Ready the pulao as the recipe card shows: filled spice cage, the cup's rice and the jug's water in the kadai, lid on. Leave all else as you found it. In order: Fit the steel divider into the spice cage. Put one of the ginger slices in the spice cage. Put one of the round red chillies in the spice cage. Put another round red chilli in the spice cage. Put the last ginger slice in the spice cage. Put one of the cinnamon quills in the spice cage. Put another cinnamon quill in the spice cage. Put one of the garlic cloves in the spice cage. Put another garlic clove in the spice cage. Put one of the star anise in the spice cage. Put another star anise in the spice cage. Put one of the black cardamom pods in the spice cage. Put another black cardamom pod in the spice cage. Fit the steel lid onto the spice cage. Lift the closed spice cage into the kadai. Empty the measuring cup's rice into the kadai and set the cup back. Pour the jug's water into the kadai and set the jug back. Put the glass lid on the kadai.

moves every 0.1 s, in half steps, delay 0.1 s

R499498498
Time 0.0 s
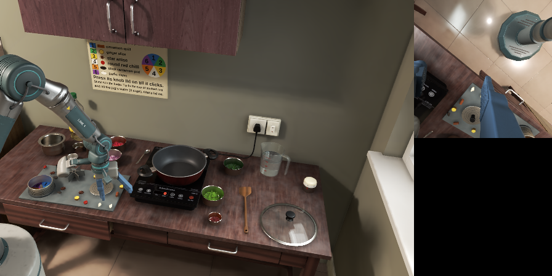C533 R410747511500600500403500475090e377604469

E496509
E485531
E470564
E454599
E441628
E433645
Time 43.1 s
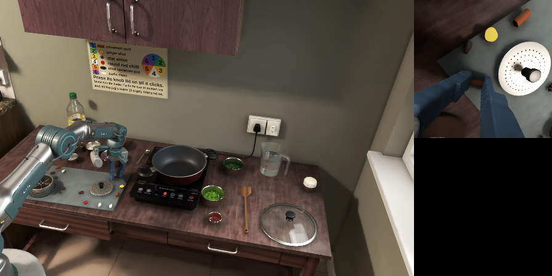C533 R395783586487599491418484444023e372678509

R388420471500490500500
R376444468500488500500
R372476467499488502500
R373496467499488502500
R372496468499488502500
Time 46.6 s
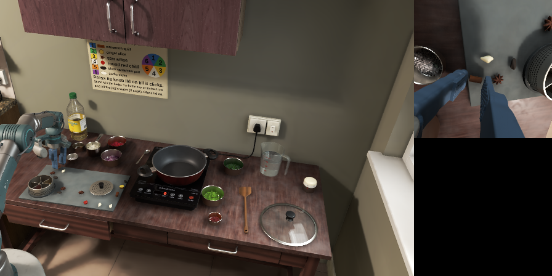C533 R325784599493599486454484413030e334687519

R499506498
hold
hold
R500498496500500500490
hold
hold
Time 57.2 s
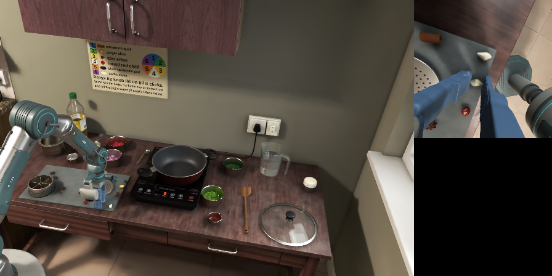C533 R393786536498599485489485402029e370649490

hold
hold
hold
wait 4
R480478504500506500500
R457454513500512500500
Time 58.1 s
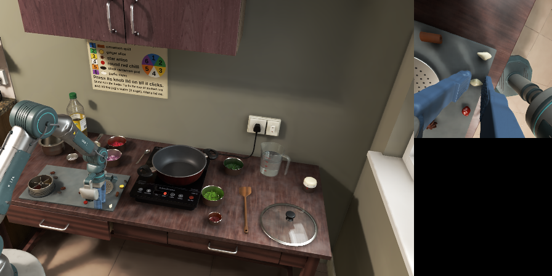C533 R393786536498599485489485402024e370649490

R425428526502522500500
R400422534502528500500
R387442539500532500500
R384470540498534500500
R385490541499534503500
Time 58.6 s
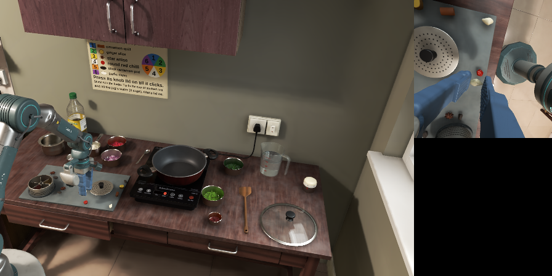C533 R371771544495599486467485407024e355642487

R383496541501534502500
R382498541501534502500
R383500540501534502500
R383500539501534502500
R384498540501534502500
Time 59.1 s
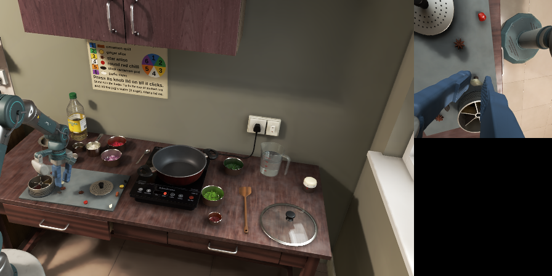C533 R345771553492599487443484419024e345643491

R384498541501534502500
R392500538501532501500
R412510529501526501500
R440518519502518501506
R470516512
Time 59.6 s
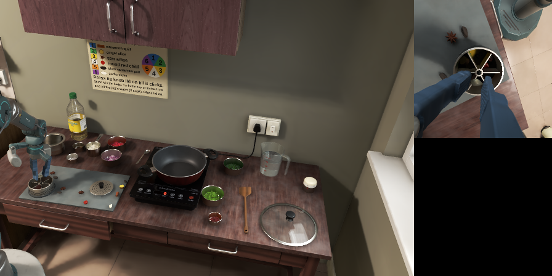C533 R316772563489599490422485439024e331649496

hold
hold
hold
hold
R505484514500510500500
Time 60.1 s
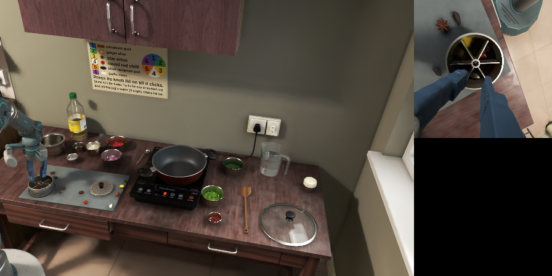C533 R314774565488599491421485441030e330650497

R509472534500520503497
R518474564500538503500
R523490586499550504500
R526516599498558504500
R526538598498556504500
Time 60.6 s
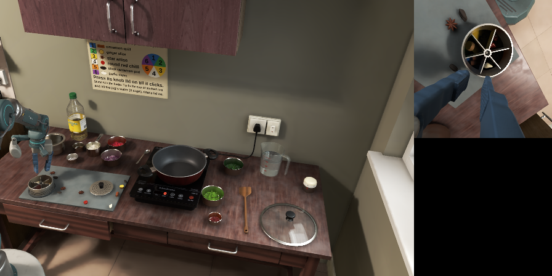C533 R317770577484598493409483462027e333654501

R521546575501544502500
R514540550502530502500
R505522523502516500500
R500508506502506500500
hold
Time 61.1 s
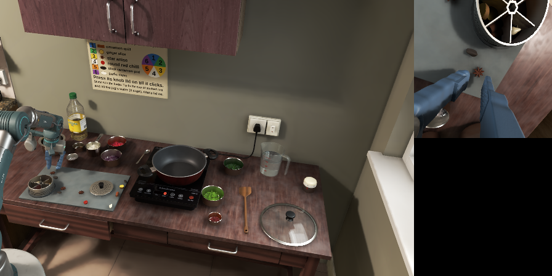C533 R321779594480598498402480495027e337670512

hold
R497508486
R491520475502498500500
R491526477
R495524488
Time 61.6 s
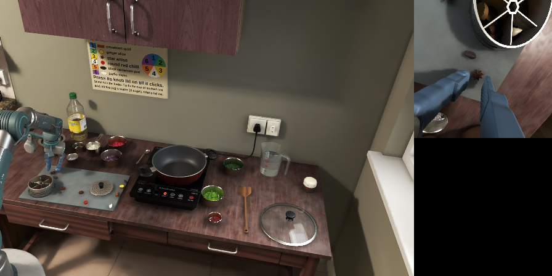C533 R321782592480598499402480494027e336669511

R500518496
R500512498
R500504498
hold
R498500496500500500491
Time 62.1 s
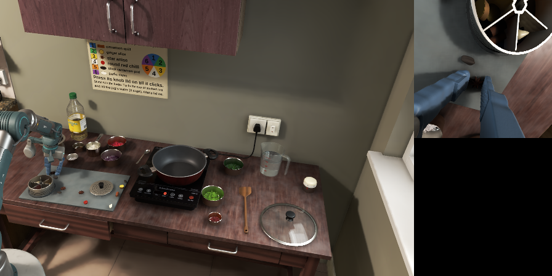C533 R320786591480598499402480494027e336670512

hold
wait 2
R500500498
hold
hold
R501474490500502500500
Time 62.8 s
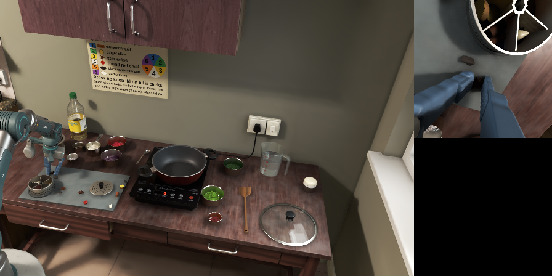C533 R320786591480598499402480494019e336670512

R503448478500508500500
R509422444500524500500
R518420407500540500500
R523442382500550500500
R525476375500552500500
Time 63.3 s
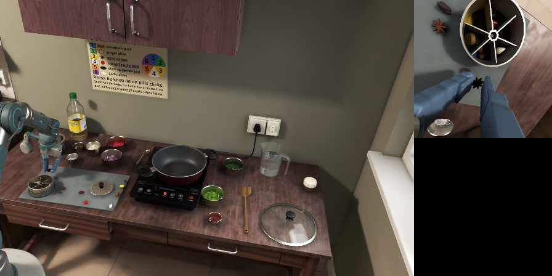C533 R322774580480598503402480509019e337654501

R521508396498544500500
R514518425498532499507
R507516461497518499500
R502504484
hold
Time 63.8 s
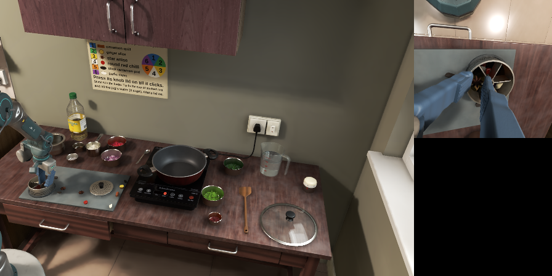C533 R327774558482598509411480542026e339640488

hold
hold
R514484507500496500500
R533476518500492500500
R561494532500486500500
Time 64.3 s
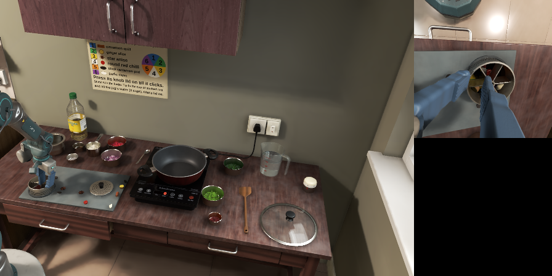C533 R328773558482598508411481541026e339640488

R576524539500482500500
R569542537500486500500
R547540525500490500500
R520524510
hold
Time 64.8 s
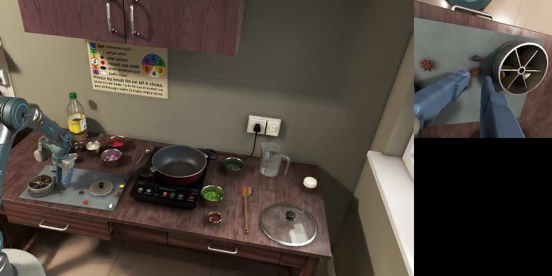C533 R343778567481598506407480530026e348648495

hold
hold
R492510488
R487520479500498500500
R488526481
